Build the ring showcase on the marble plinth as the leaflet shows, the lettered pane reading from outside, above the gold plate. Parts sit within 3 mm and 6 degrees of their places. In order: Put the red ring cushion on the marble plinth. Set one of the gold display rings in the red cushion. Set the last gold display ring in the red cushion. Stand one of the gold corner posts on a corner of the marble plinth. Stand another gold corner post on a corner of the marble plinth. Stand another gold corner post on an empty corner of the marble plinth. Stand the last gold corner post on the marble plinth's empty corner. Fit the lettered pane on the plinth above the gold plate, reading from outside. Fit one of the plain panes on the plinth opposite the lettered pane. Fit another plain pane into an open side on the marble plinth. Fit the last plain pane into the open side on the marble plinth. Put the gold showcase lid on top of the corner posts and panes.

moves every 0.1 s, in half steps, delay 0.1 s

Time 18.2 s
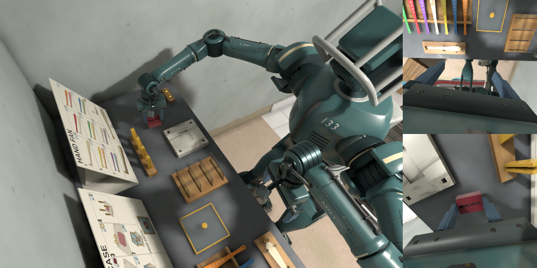C554 R463735436500600501415501448056e521663481 L560679327499600501467499594110e602635265

R540492484503434500500
R541494485503436500500
R540496484503436500500
R539496485503434500500
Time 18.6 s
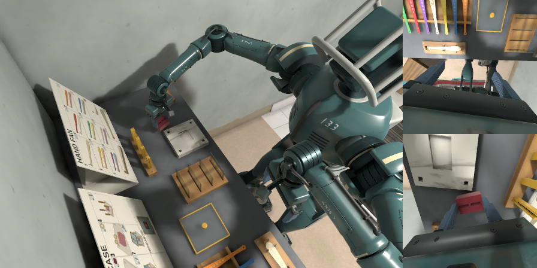C554 R471734433498600503445502416056e523661485 L560679327499600501467499594110e602635265

R540498484503434500500
R540500484501434501500
R540502484501434501500
R541502483501434501500
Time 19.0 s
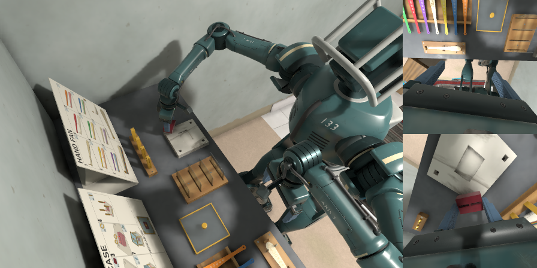C554 R481733429495600503500503400056e525661488 L560679327499600501467499594110e602635265

R543502481501434501500e505490509
R543504481501436501500e505490509
R544508480501450501500e503502503
R544512483500466500500
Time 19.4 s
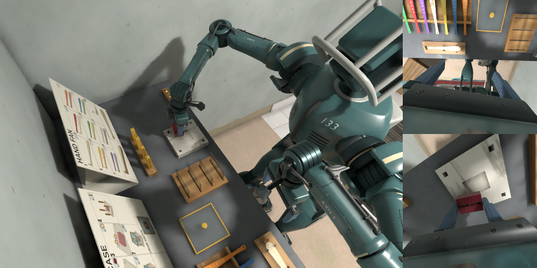C554 R489734425493600501541504409056e526660489 L560679327499600501467499594110e602634265

R530518488500484500500
R514520495500496500500
R504512499
R500504500
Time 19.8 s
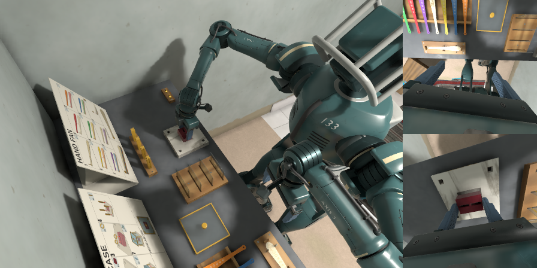C554 R495738423493600500551504414056e526662489 L560679327499600501467499594110e602634265

hold
hold
R494502497494498511500
R490502496488498520500
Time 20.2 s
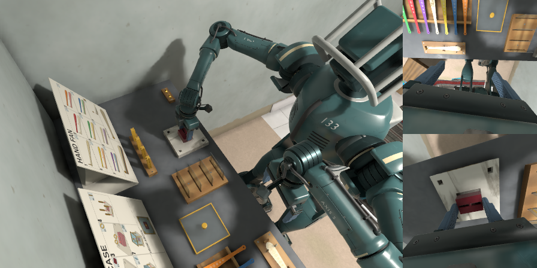C554 R494738423488599497552504414056e527662490 L560679327499600501467499594110e602634265

R494502497491498514500
R496500498497500506500
hold
hold
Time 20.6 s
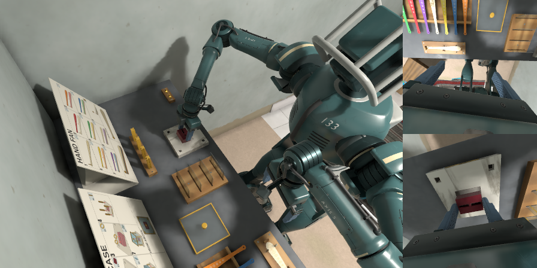C554 R494738422484599495552504414056e529662492 L560679327499600501467499594110e602634265

R499504499
R500508500
R503514500
R507520499
R504524499502500493500
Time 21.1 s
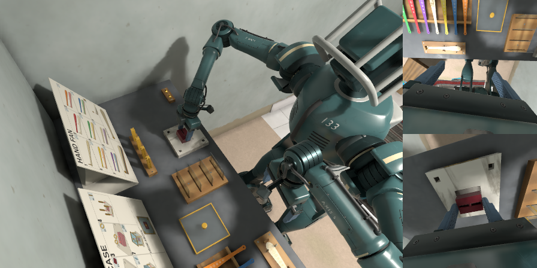C554 R493738422483598494551504414056e529662492 L560679327499600501467499594110e602634265

R503524500500498486500
R503526500499498487500
R503524500499500493500
hold
